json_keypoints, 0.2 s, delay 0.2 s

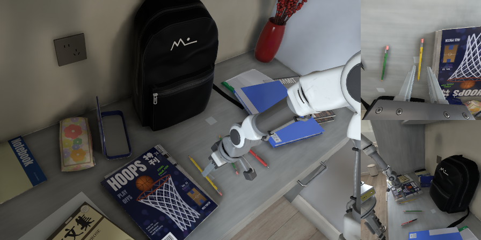R 383 231 804, 19 17 -97, -68 74 0, 28. Camera -151 357 1544, 70 -1 -71, 12 -98 13
{"arm": {"points": [360.0, 209.9, 919.6, 399.1, 212.7, 803.7, 366.3, 248.4, 803.6]}}

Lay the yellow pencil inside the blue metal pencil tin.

{"arm": {"points": [370.8, 214.4, 882.8, 410.1, 217.2, 766.8, 377.3, 252.9, 766.7]}}
